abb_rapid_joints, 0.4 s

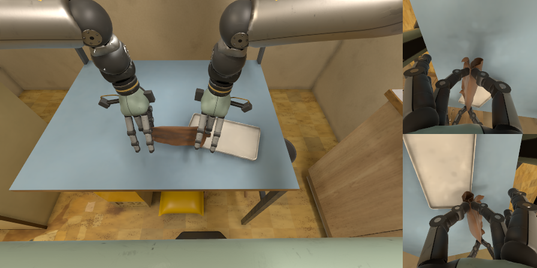R joints 111 22 -109 107 -65 21 6, 473 -26 114, -7 15 -99, -98 15 10, 0, tips 0 -10 144, 23 77 145, 0 7 147, -23 78 145. L joints 116 39 -115 113 -68 22 -18, 474 159 115, -9 -15 -98, 100 -3 -9, 0, tips 0 11 144, 23 -78 145, 0 -6 147, -23 -86 142. Torso joints 677. Base. Camera 128 1 573, 57 -1 -82, -1 -100 0
T_ROB_R: MoveAbsJ [111.4,21.6,-108.7,106.9,-65.0,20.6,6.3], vmax, fine, tool0;
T_ROB_R: g_MoveTo 0.0;
T_ROB_R: Set_thumb [0.0,-9.6,143.9];
T_ROB_R: Set_index [23.0,77.3,145.0];
T_ROB_R: Set_middle [0.0,7.4,147.4];
T_ROB_R: Set_ring [-23.0,77.6,145.4];
T_ROB_L: MoveAbsJ [115.8,39.3,-115.5,112.6,-67.8,22.5,-18.4], vmax, fine, tool0;
T_ROB_L: g_MoveTo 0.0;
T_ROB_L: Set_thumb [0.0,11.2,144.4];
T_ROB_L: Set_index [23.0,-78.0,145.3];
T_ROB_L: Set_middle [0.0,-6.2,146.9];
T_ROB_L: Set_ring [-23.0,-86.2,141.8];
Set_torso [677.3];
Set_base [0.0,0.0,0.0];

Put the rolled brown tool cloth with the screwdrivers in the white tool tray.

T_ROB_R: MoveAbsJ [111.7,25.8,-109.4,108.9,-65.4,18.6,6.8], vmax, fine, tool0;
T_ROB_R: Set_thumb [0.0,15.7,129.3];
T_ROB_R: Set_index [23.0,78.2,145.0];
T_ROB_R: Set_middle [0.0,-31.5,118.7];
T_ROB_R: Set_ring [-23.0,77.7,144.6];
T_ROB_L: MoveAbsJ [114.6,34.6,-114.4,108.9,-67.0,22.3,-19.4], vmax, fine, tool0;
T_ROB_L: Set_thumb [0.0,-14.7,129.6];
T_ROB_L: Set_index [23.0,-78.1,145.3];
T_ROB_L: Set_middle [0.0,32.4,118.4];
T_ROB_L: Set_ring [-23.0,-86.4,141.7];
Set_base [0.0,0.1,0.0];
